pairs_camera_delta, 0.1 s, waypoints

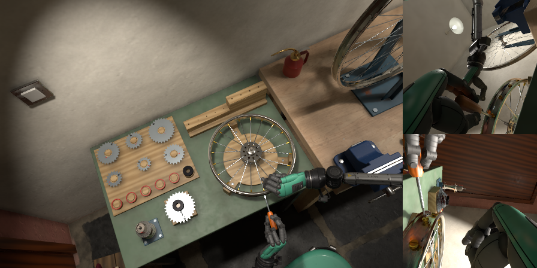R 218 157 1038, -71 -27 66, -67 56 -49, 0, tips 21 44 80, 18 48 124, 6 44 75, -10 40 66, -23 39 60. L 252 305 1073, -21 -96 21, -60 29 74, 11, tips 15 -32 124, 24 -58 125, 6 -58 125, -10 -43 56, -22 -42 50. Base. Camera 1181, -11 -39 -91

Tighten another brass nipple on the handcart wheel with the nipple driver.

R: position x=+0 y=+0 z=+0 thumb thumb_x=+0 thumb_y=+0 thumb_z=+0 index index_x=+0 index_y=+1 index_z=+0 middle middle_x=+0 middle_y=+0 middle_z=+0 ring ring_x=+0 ring_y=+0 ring_z=+1 little little_x=+0 little_y=+0 little_z=+0 | L: position x=+0 y=-2 z=+0 rotation rx=+3.7 ry=+12.9 rz=-2.5 grip=-11 thumb thumb_x=+3 thumb_y=-20 thumb_z=-7 index index_x=-3 index_y=+13 index_z=-5 middle middle_x=+0 middle_y=+7 middle_z=-3 ring ring_x=+0 ring_y=+0 ring_z=+0 little little_x=+0 little_y=+0 little_z=+0 | base forward=+0 left=+0 turn_left=+0.0
